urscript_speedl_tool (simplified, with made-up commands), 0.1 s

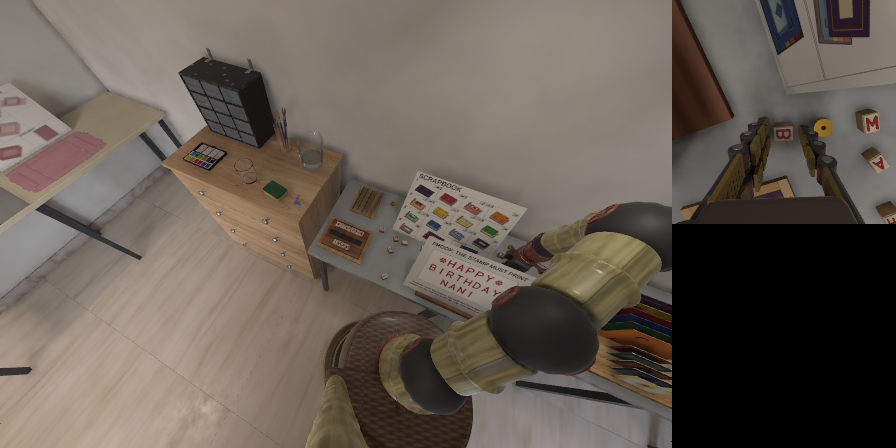R 677 929 300, -1 100 -1, 69 1 73, 38. Base. Camera 961, 0 86 50, 100 0 0

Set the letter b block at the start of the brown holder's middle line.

speedl(in_tool([0.000, 0.000, 0.000, 0.00, 0.00, 0.00]), a=5)
rq_move(216)
set_base([0.000, 0.000, 0.00])
